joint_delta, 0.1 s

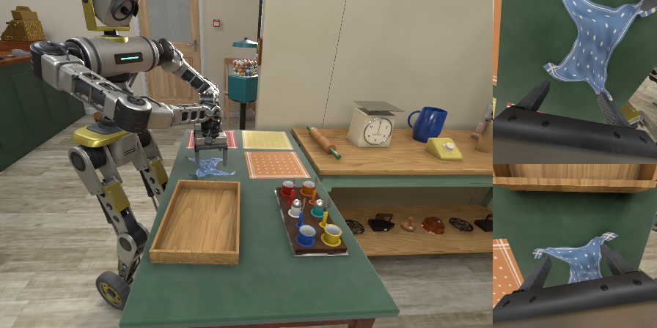R joints 69 0 -95 79 70 -80 -51, 389 76 53, 0 1 -100, -75 -67 -1, 92. L joints 22 48 -50 127 48 -97 12, 299 191 53, 1 -1 -100, -75 -66 0, 91. Torso joints 428. Base. Camera 909 -700 543, -38 80 -46, 89 45 4

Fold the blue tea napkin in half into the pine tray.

R487526515531498504568500 L502524504496515542424500 B500500500
